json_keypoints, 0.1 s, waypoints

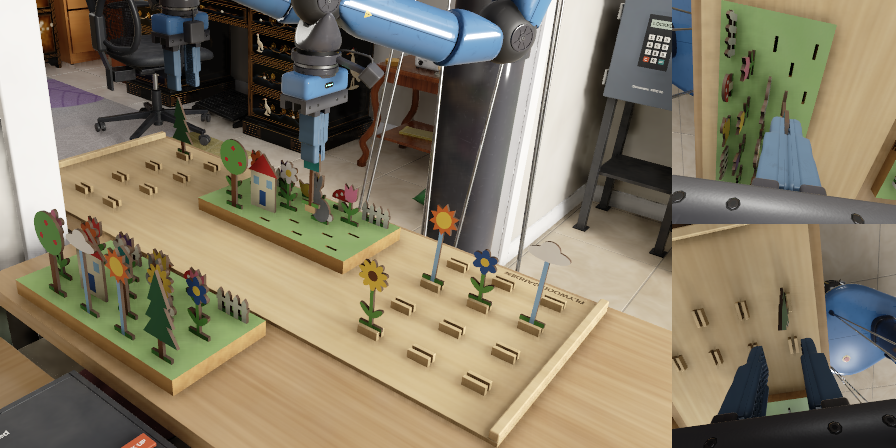R 367 -370 167, 0 0 -100, -100 1 0, 33. L 450 11 152, 0 1 -100, 100 -2 0, 3. Base. Camera 1197 602 516, -72 -52 -45, -61 79 5
{"right": {"points": [366.9, -370.4, 286.9, 393.0, -370.2, 166.8, 340.1, -369.7, 167.0]}, "left": {"points": [450.1, 10.3, 272.4, 461.5, 10.7, 152.4, 438.5, 11.1, 152.4]}, "base": [0.0, 0.0, 0.000]}

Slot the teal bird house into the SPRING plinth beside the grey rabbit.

{"right": {"points": [360.0, -384.4, 279.6, 386.7, -385.3, 159.7, 333.8, -384.3, 159.5]}, "left": {"points": [454.5, -16.0, 262.1, 464.3, -16.3, 142.1, 444.0, -16.0, 142.2]}, "base": [0.3, 0.2, 0.000]}
